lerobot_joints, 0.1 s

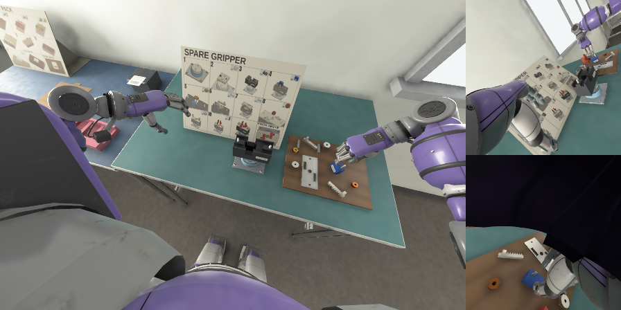R joints 46 43 -27 73 85 -101 -99, 416 -291 922, 0 0 -100, -35 94 -1, 20, tips 15 22 124, 15 70 125, 6 43 74, -10 40 66. L joints -12 47 25 126 83 -58 -32, 355 274 1026, 26 -23 -94, -71 61 -35, 74, tips 15 -2 125, 21 -91 126, 4 -92 125, -13 -92 122. Torso joints 524. Base. Head 15 61. Camera 86 17 1402, 47 13 -87, 26 -97 0
{"right_j1.pos": 46.1, "right_j2.pos": 42.6, "right_j3.pos": -27.0, "right_j4.pos": 72.7, "right_j5.pos": 85.4, "right_j6.pos": -101.2, "right_j7.pos": -99.0, "right_grip.pos": 21, "right_thumb_x.pos": 15.3, "right_thumb_y.pos": 22.1, "right_thumb_z.pos": 123.9, "right_index_x.pos": 15.2, "right_index_y.pos": 70.4, "right_index_z.pos": 124.9, "right_middle_x.pos": 6.4, "right_middle_y.pos": 43.3, "right_middle_z.pos": 74.4, "right_ring_x.pos": -9.9, "right_ring_y.pos": 40.2, "right_ring_z.pos": 66.4, "left_j1.pos": -12.2, "left_j2.pos": 47.1, "left_j3.pos": 25.1, "left_j4.pos": 126.3, "left_j5.pos": 83.3, "left_j6.pos": -57.7, "left_j7.pos": -32.5, "left_grip.pos": 77, "left_thumb_x.pos": 14.7, "left_thumb_y.pos": -2.1, "left_thumb_z.pos": 124.6, "left_index_x.pos": 21.4, "left_index_y.pos": -91.3, "left_index_z.pos": 125.8, "left_middle_x.pos": 3.5, "left_middle_y.pos": -91.5, "left_middle_z.pos": 125.3, "left_ring_x.pos": -12.6, "left_ring_y.pos": -92.3, "left_ring_z.pos": 121.8, "t1.pos": 523.7, "forward.pos": 0.0, "left.pos": 0.0, "turn_left.pos": 0.0, "pan.pos": 15.0, "tilt.pos": 61.0}

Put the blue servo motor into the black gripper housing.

{"right_j1.pos": 45.5, "right_j2.pos": 41.3, "right_j3.pos": -27.6, "right_j4.pos": 69.3, "right_j5.pos": 84.4, "right_j6.pos": -99.5, "right_j7.pos": -102.1, "right_grip.pos": 18, "right_thumb_x.pos": 15.3, "right_thumb_y.pos": 25.1, "right_thumb_z.pos": 123.9, "right_index_x.pos": 15.2, "right_index_y.pos": 68.4, "right_index_z.pos": 124.9, "right_middle_x.pos": 6.4, "right_middle_y.pos": 43.3, "right_middle_z.pos": 74.5, "right_ring_x.pos": -9.9, "right_ring_y.pos": 40.7, "right_ring_z.pos": 65.7, "left_j1.pos": -12.2, "left_j2.pos": 47.1, "left_j3.pos": 25.1, "left_j4.pos": 126.3, "left_j5.pos": 83.3, "left_j6.pos": -57.7, "left_j7.pos": -32.5, "left_grip.pos": 77, "left_thumb_x.pos": 15.5, "left_thumb_y.pos": -1.8, "left_thumb_z.pos": 124.7, "left_index_x.pos": 20.9, "left_index_y.pos": -91.8, "left_index_z.pos": 125.8, "left_middle_x.pos": 3.5, "left_middle_y.pos": -91.8, "left_middle_z.pos": 125.2, "left_ring_x.pos": -12.6, "left_ring_y.pos": -92.2, "left_ring_z.pos": 121.8, "t1.pos": 523.8, "forward.pos": 0.0, "left.pos": -0.1, "turn_left.pos": 0.0, "pan.pos": 15.0, "tilt.pos": 61.0}
